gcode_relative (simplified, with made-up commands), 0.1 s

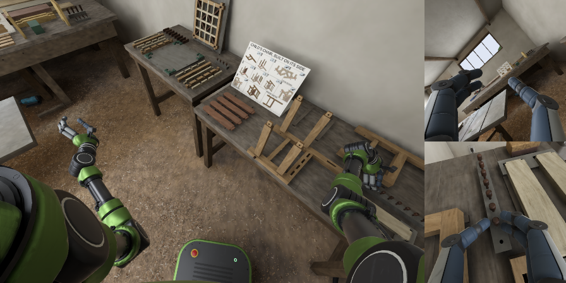R 502 -692 846, -53 -47 -71, -66 75 0, 17, tips 0 -18 145, 12 17 147, -12 16 146. L 529 683 1045, 62 73 30, 65 -26 -71, 45, tips 0 32 146, 12 -30 146, -12 -31 146. Base. Head 8 55. Camera 105 10 1630, 56 8 -82, 14 -99 0

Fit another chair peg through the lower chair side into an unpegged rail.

T1 G91 G1 X-0.8 Y-1.6 Z-1.0 A0.0 B0.0 C0.0 S17.7
T2 G91 G1 X0.0 Y0.0 Z0.0 A0.0 B0.0 C0.0 S45.1
